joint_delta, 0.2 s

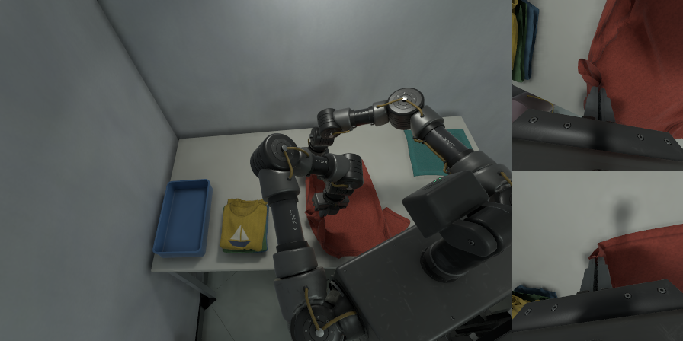R joints 91 10 -111 74 -57 7 -4, 609 -55 52, 9 22 -97, -31 -92 -23, 3. L joints 107 -11 -114 113 -69 8 13, 382 19 104, 6 19 -98, -30 -94 -20, 2. Torso joints 702. Base. Camera 33 304 1074, 55 -13 -83, -42 -90 -14

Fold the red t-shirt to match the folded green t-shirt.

R499495500495500502498498 L499504500504500499505498 B500500491
